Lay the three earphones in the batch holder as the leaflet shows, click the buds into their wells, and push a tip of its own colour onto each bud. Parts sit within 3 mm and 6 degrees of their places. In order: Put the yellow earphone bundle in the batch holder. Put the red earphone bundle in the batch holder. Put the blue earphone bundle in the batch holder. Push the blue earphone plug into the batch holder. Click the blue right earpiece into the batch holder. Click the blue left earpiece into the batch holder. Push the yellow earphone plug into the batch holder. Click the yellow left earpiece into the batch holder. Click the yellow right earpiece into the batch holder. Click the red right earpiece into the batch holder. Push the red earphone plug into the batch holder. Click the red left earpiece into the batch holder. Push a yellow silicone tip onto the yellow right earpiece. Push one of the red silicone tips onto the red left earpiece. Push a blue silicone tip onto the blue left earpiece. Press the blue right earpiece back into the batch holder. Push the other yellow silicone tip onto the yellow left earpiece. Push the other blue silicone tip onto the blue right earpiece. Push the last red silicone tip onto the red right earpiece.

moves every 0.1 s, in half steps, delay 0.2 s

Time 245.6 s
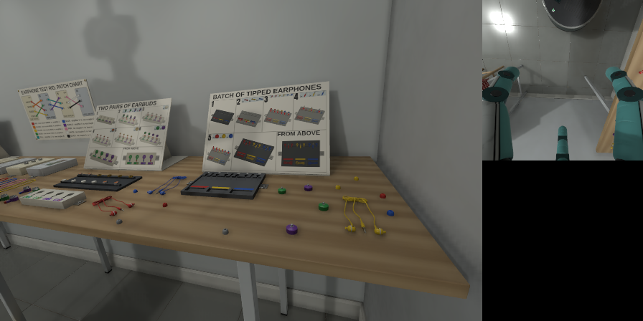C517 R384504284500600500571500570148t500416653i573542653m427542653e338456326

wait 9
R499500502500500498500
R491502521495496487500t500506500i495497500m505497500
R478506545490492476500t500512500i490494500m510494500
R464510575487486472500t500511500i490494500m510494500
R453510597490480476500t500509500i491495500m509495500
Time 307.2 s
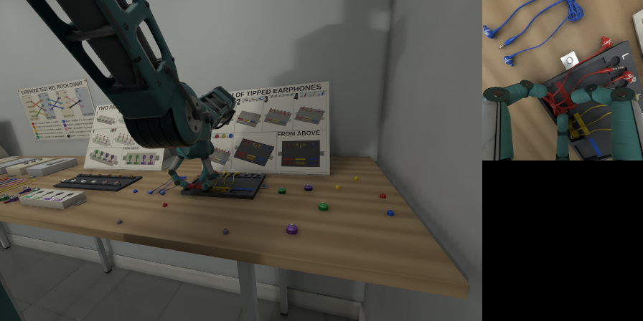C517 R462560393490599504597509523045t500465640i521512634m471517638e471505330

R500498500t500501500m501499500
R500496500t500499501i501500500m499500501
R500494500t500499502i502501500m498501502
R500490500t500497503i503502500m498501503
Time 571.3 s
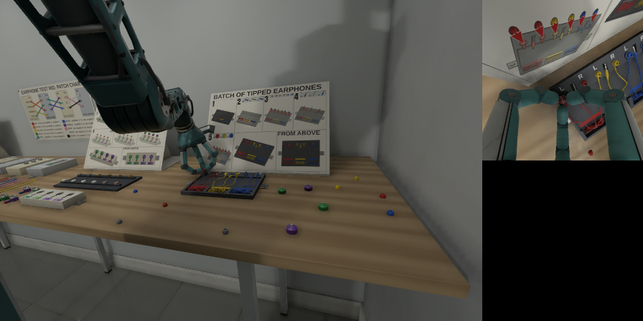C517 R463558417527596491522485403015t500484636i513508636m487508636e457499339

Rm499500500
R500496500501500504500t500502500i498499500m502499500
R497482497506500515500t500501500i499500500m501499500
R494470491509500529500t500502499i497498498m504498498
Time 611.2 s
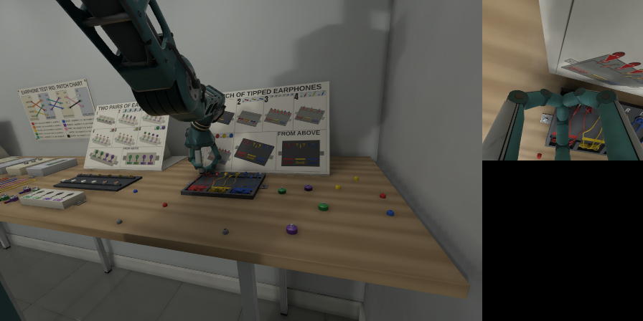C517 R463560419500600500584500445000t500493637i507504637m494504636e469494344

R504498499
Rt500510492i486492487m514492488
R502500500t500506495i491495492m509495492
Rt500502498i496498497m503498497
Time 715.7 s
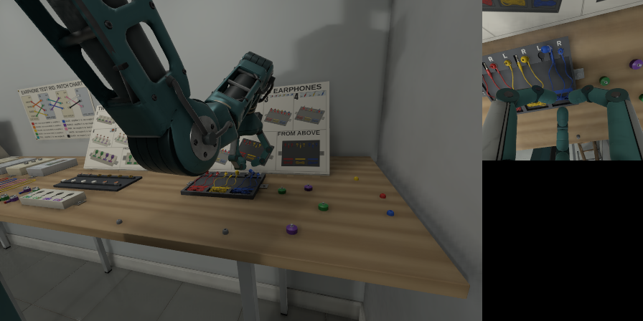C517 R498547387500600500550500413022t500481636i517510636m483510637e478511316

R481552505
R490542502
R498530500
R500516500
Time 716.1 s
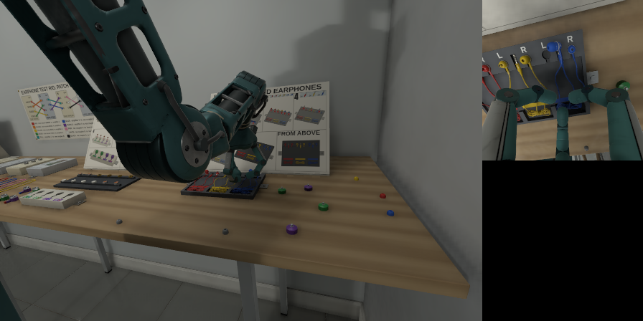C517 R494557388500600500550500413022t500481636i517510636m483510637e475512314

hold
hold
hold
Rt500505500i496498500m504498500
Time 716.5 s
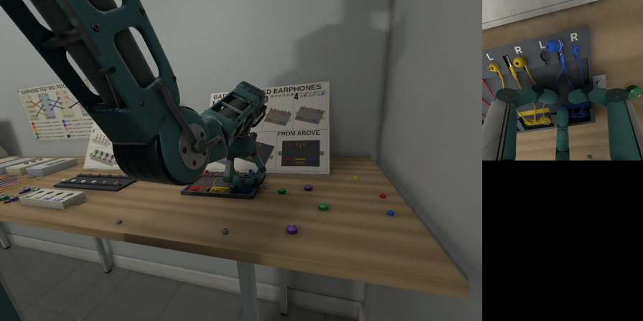C517 R493561388500600500550500413022t500481636i517510636m483510636e474513314

hold
Rt500505500i496498500
Rt500504500i496498500m504498500
Rt500504500i496498500m504498500
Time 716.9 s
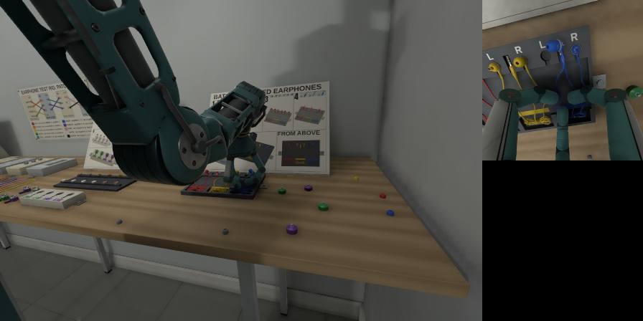C517 R493561388500600500550500413015t500485636i514508636m486508636e474513314

Rt500504500i496498500m504498500
Rt500504500i496497500m504498500
Rt500504500i496497500m504498500
Rt500504500i496497500m504498500
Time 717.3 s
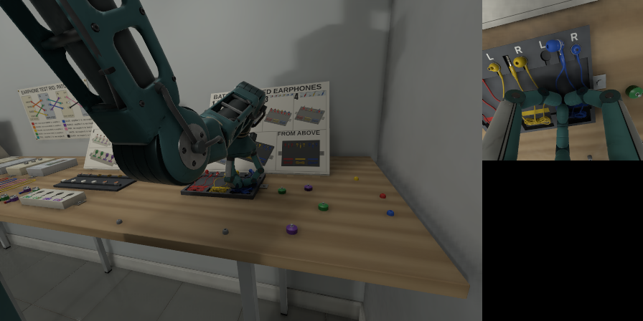C517 R493561388500600500550500413007t500489636i510506637m489506636e474513314

Rt500505500i495497500m504498500
Rt500505500i495497499m505497500
Rt500506499i494496498
Rt500506498m506497498
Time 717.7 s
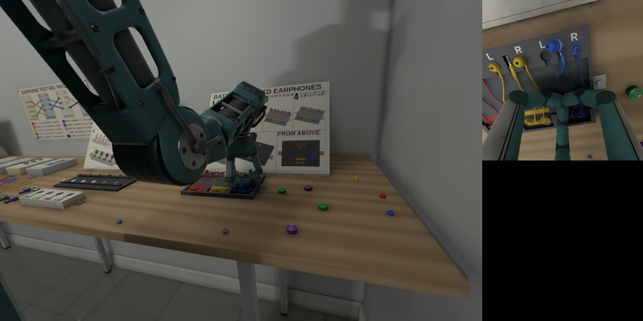C517 R493561388500600500550500413000t500493637i507504638m492505637e474513314

R500502500i493496497m506496498
Rt500505496i494497495m504497496
Rt500507495i491495493m507496494
R500502500t500505495i493496493m506497494
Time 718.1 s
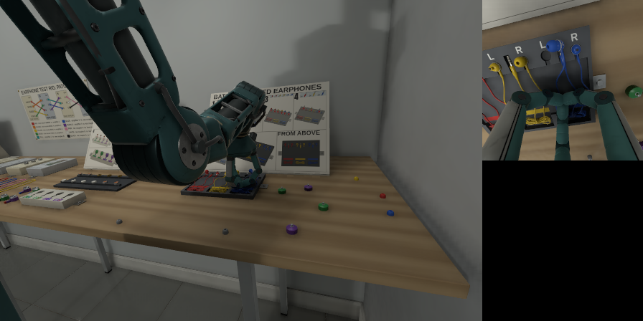C517 R493561388500600500550500413000t500494639i507504640m493504639e474513314

R500498500t500498497i500500496m499500497
R500490500t500489499i507504497m492504498
R500484500t500487500i510506498m490506499
R500484500t500490500
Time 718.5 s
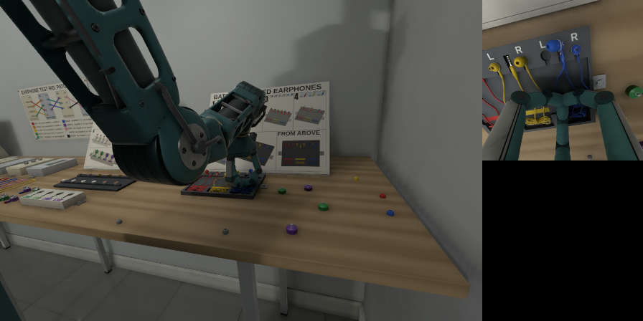C517 R493561388500600500550500413000t500493638i507504639m493504637e474513314

hold
Rt500499499
hold
hold
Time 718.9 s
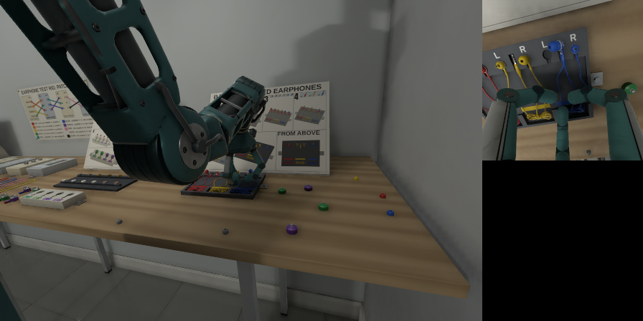C517 R493558388500600500550500413021t500481637i516509636m484509636e475513314

R500472500
R500446500
R500442500
R500458500
R500476500
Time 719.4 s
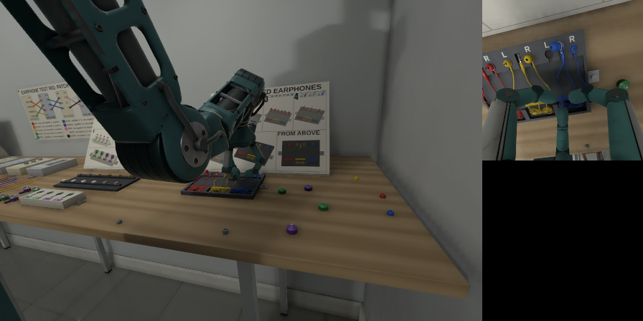C517 R493553388500600501550500413022t500481636i517510637m483510636e475512315

hold
hold
hold
hold
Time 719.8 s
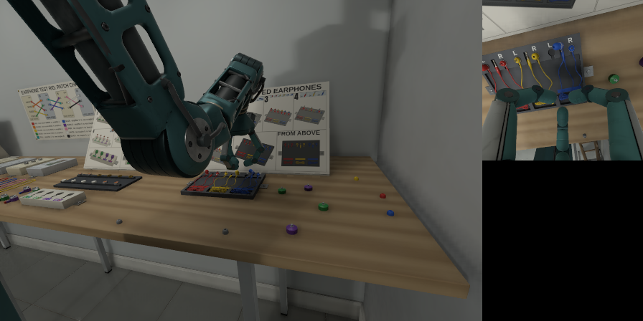C517 R493547388500600500550500413022t500481636i517510637m483510636e476511316

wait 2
R514522498
R526544497
R528556497
R520552499
R510542498
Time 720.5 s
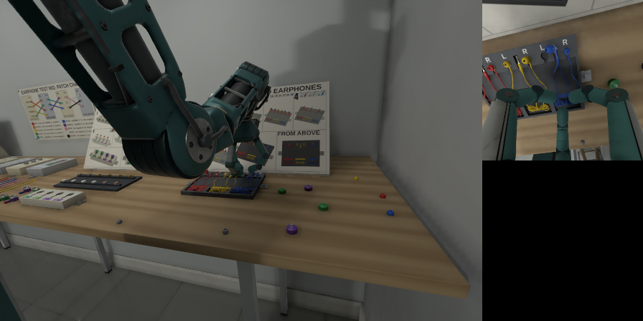C517 R497555388500600500550500413023t500481636i517510637m483510636e477512315

R502530500
R500516500
hold
hold
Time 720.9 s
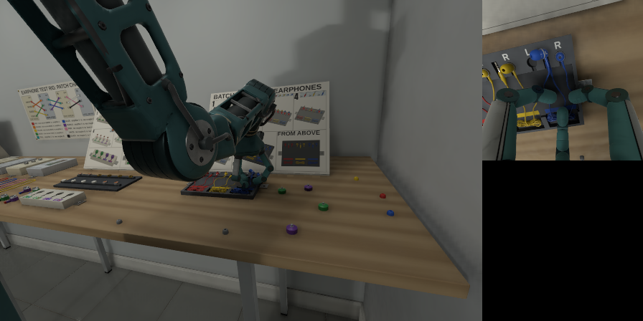C517 R499561388500600500550500413022t500481636i517510636m483510636e477512315

hold
Rt500506500i496498500m504498500
hold
Rt500505500i496498500m504498500
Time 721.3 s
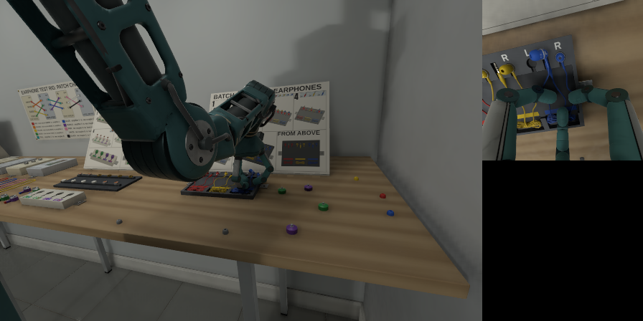C517 R499561388500600500550500413022t500481637i516509636m483510636e477512315

Rt500504500i496498500m504497500
Rt500504500i496498500m504497500
Rt500504500i496498500m504497500
Rt500505500i496498500m505497500
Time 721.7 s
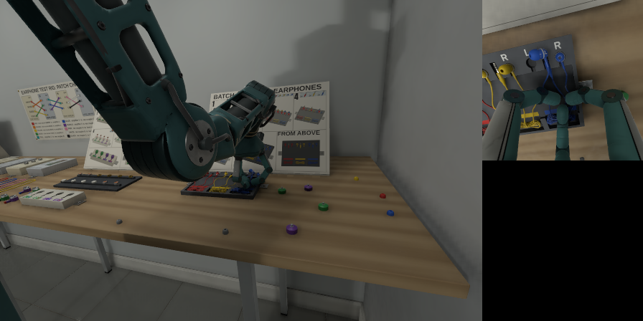C517 R499561388500600500550500413008t500489637i511506636m488507637e477512315

Rt500505500i496498500m505497500
R500500500t500505500i496498500m505497500
Rt500505500i496497500m505497499
Rt500506499i495497499m506496498
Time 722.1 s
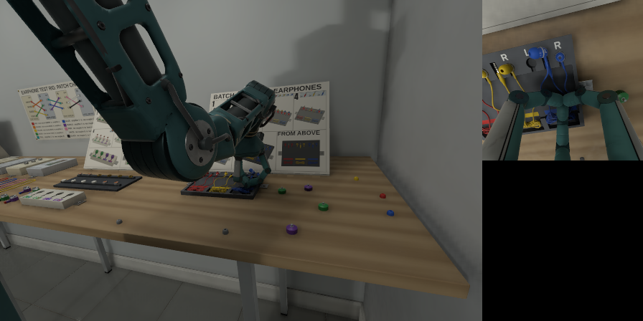C517 R499561388500600500550500413000t500493637i508505637m492505638e477512315

Rt500506498i494497499m507496498
Ri493496498
Rt500505496i496498496m505497495
Rt500508494i493496494m508495493
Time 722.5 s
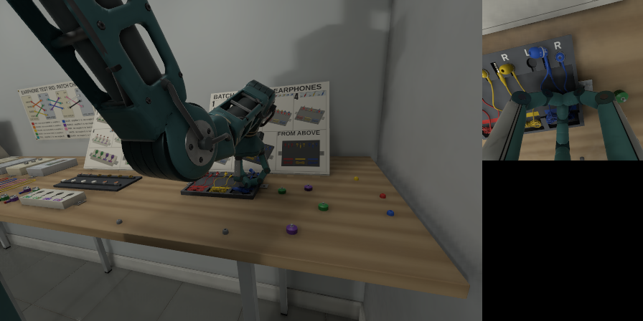C517 R499561388500600500550500413000t500494640i507504639m493504640e477512315

Ri492495493m509495492
hold
Ri493496494m509495493
R500498500t500502496i497498496m504498495
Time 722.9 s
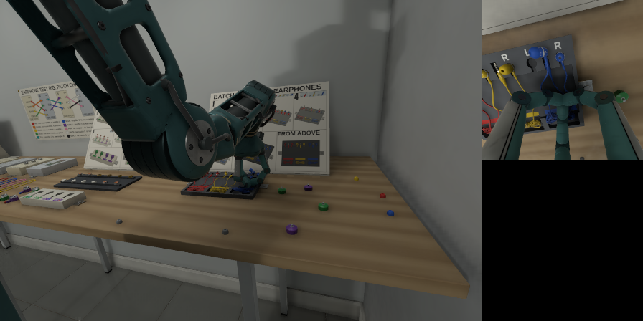C517 R499561388500600500550500413000t500494639i507504638m493504640e477512315

R500494500t500493497i505503498m496502497
R500486500t500487498i510506498m491505497
R500482500
Rt500493500
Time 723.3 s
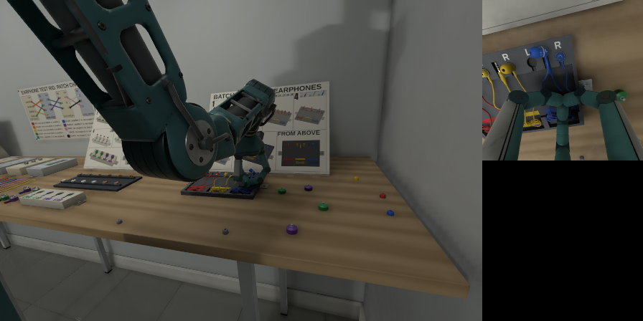C517 R499560388500600500550500413003t500490637i509505636m491505637e477512315

R500496500
hold
hold
hold
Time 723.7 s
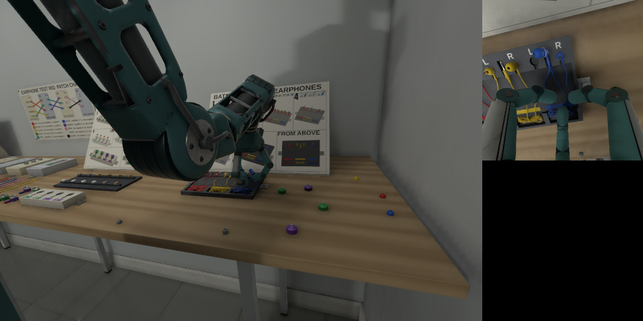C517 R499558388500600500550500413021t500481637i517510636m484509636e477512315

R500472500
R500448500
R500442500
R500458500
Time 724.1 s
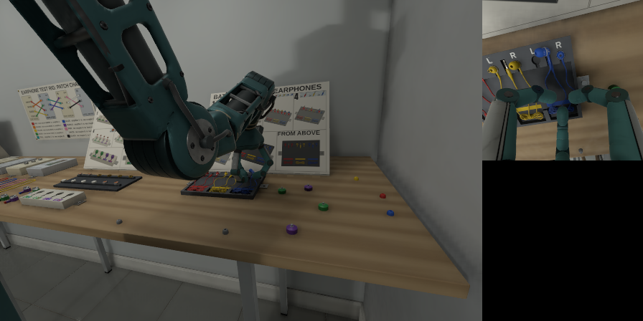C517 R499555388500600500550500413022t500481637i517510636m484509636e477512315

R500476500
hold
hold
hold
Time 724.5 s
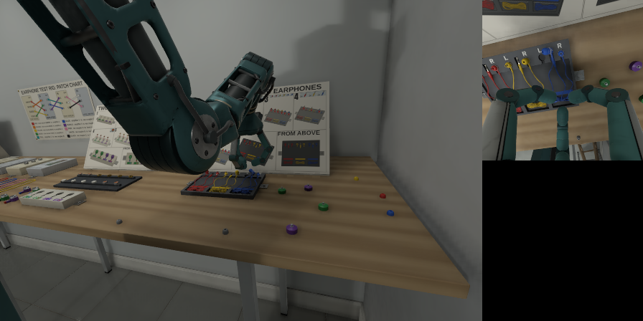C517 R499547388500600500550500413022t500481637i517510636m484509636e478511317

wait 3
R501524498
R501548496
R500556494
R501548496
R500540498
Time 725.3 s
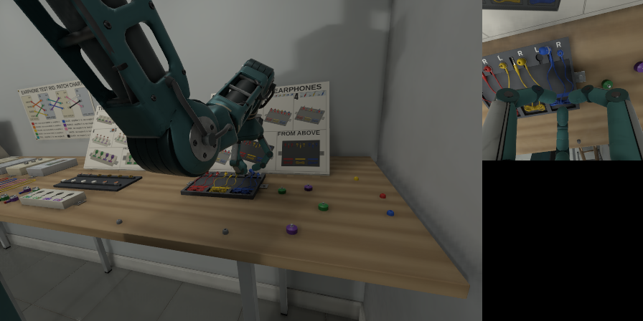C517 R499552387500600500550500413022t500481637i517510636m484509636e477511316

R500530498
R500514500
hold
hold
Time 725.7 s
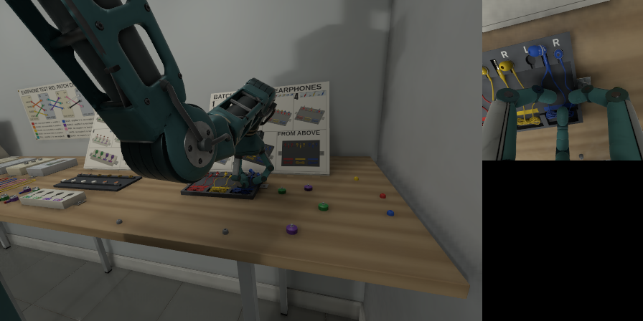C517 R499561387500600500550500413022t500481637i517510636m484509636e477512314

hold
Rt500506500i497498501m504498500
hold
Rt500506500i496498501m504498500
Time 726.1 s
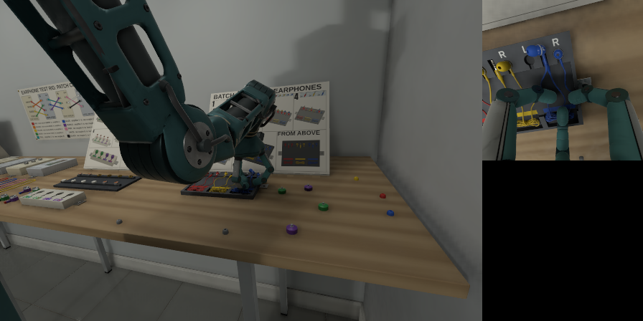C517 R499561387500600500550500413021t500481637i516509636m484509636e476512314

Rt500505500i496498500m504498500
Rt500504500i496498500m504498500
Rt500504500i496497500m504498500
Rt500505500i496497500m504497500
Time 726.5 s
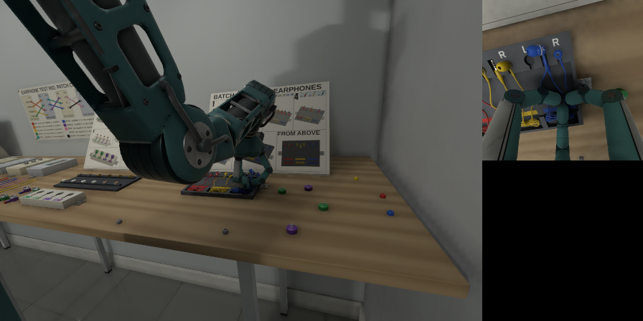C517 R499561387500600500550500413008t500489637i511506636m489506637e476512314

Rt500505500i496497500m504497500
R500500500t500505500i495497500m504497500
Rt500506499i495497499m505497499
Rt500507499i494497499m506497499
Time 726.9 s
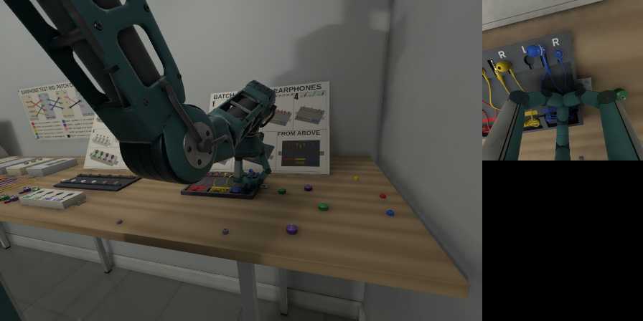C517 R499561387500600500550500413000t500493638i508505637m492504637e476512314

Rt500506498i494496498m506496498
Rt500504497i495497498m505497498
Rt500507495i493496495m507496495
Rt500508494i492495493m508495493
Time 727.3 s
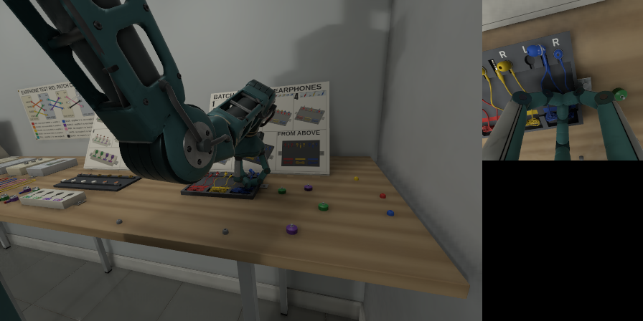C517 R499561387500600500550500413000t500494640i507504640m493504640e476512314

hold
hold
R500498500t500508494
R500494500t500504495i495497495m505497495
R500488500t500495497i503502497m497502497
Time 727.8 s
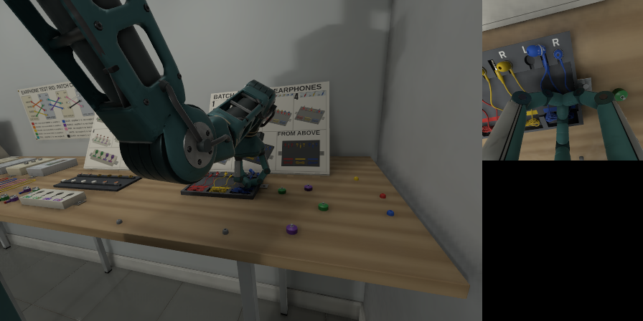C517 R499561387500600500550500413000t500494639i507504639m493504639e476512314

R500482500t500488499i509505498m491505498
Rt500488500i510506499m491505499
Rt500492499m493504500
hold
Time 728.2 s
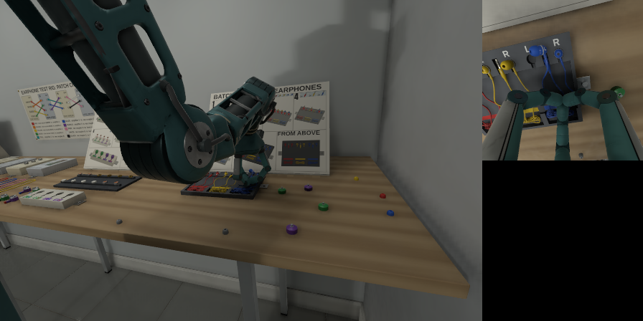C517 R499559387500600500550500413010t500486638i511507636m489507636e477512314

Rt500499499
R500494502
R500472500
R500450500
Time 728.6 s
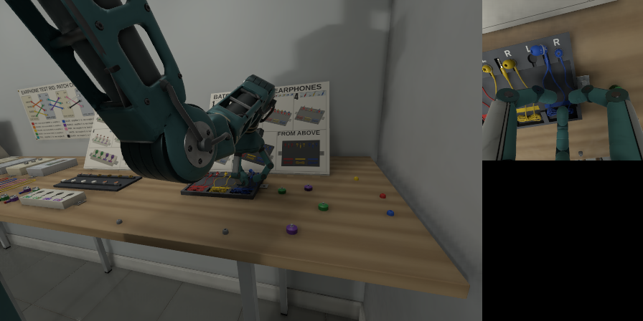C517 R499559387500600500550500413021t500481636i517510636m484509636e477512314

R500446500
R500458500
R500476500
hold
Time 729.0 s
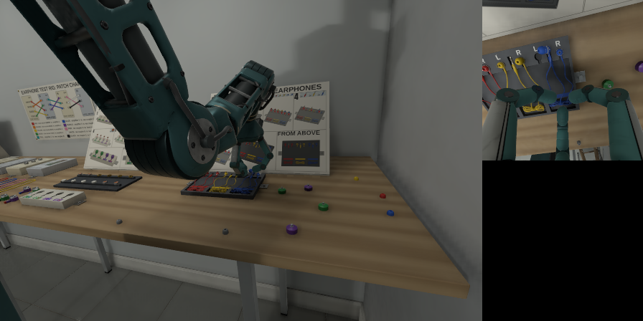C517 R499550387500600501550500413022t500481636i517510636m484509636e477511316

hold
hold
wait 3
R486522502
R474544505
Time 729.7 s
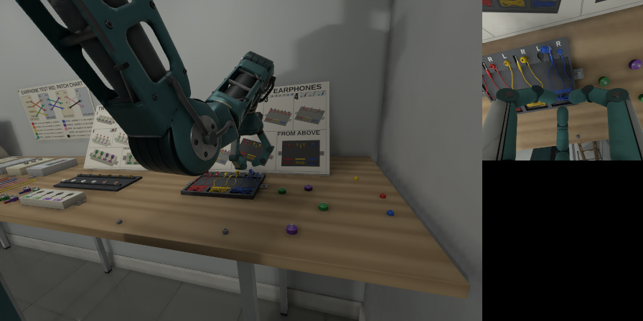C517 R499547387500600500550500413022t500481636i517510636m484509636e478511316

R472556505
R478552504
R488542501
R496530501
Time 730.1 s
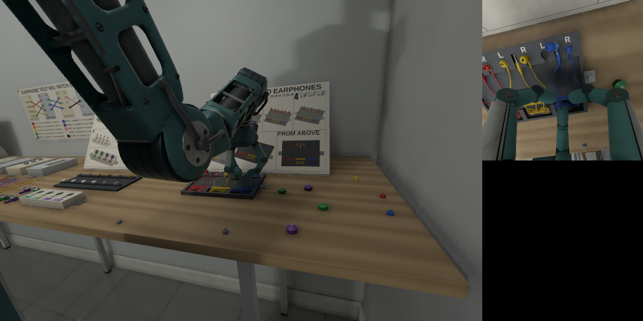C517 R494557388500600500550500413022t500481636i517510636m484509636e475512314

R500516500
hold
hold
R500502500m499501501
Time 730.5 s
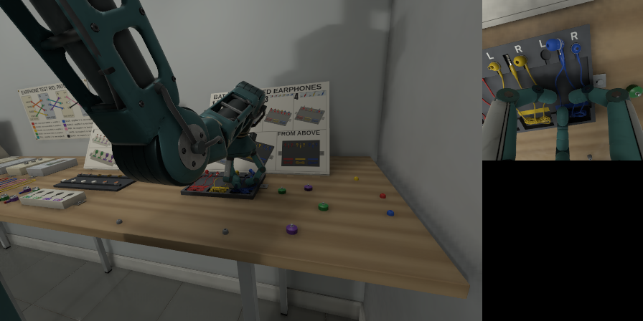C517 R493561388500600500550500413022t500481636i517510636m484509636e474513313

hold
Rt500505500i496498500m503498501
hold
Rt500505500i496498500m504498501
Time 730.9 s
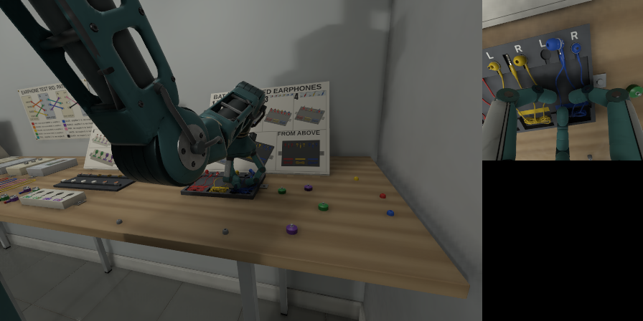C517 R493561388500600500550500413020t500482637i517510636m484509636e474513313

Rt500504500i496497500m504498500
Rt500504500i496498500m505497500
Rt500504500i496497500
Rt500504500i496497500m504497500
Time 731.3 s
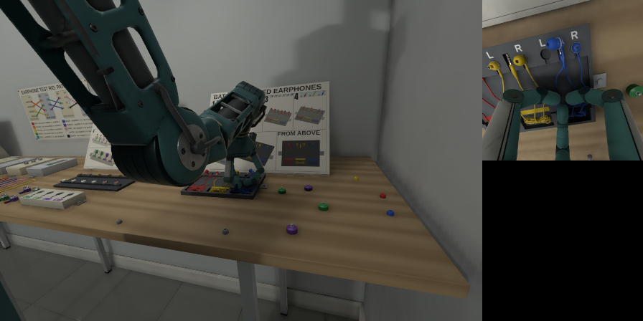C517 R493561388500600500550500413009t500488637i511507637m489507637e474513313

Rt500505500i496497500m505497500
Rt500505500i495497500
Rt500505500i495497500m505497500
Rt500506499i494497499m506497499
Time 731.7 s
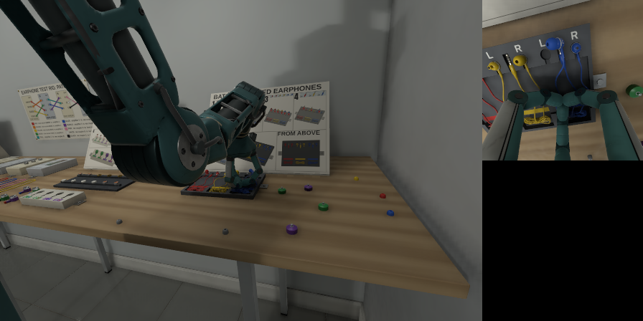C517 R493561388500600500550500413000t500492637i508504638m492504638e474513313

Rt500507498i493496498m506496498
Rt500504497i496497496m504498497
Rt500506495i492495493m507496494
Rt500507495i491495493m508495494
